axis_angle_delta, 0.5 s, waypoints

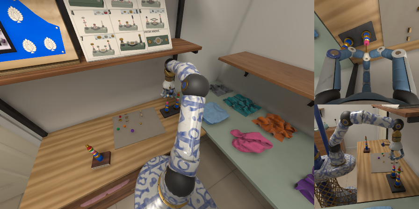R 546 -237 978, 0 0 -100, 78 62 0, 15, tips 0 -16 132, 14 7 132, -14 8 132. Base. Camera 14 115 1501, 65 -32 -69, -44 -90 0

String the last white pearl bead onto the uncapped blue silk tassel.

position: 0.0 0.0 -0.6; gripper: 0.1; thumb: 0.0 0.1 -0.1; index: -0.4 -0.2 -0.2; middle: 0.4 -0.2 -0.2
base: 0.0 0.0 0.0
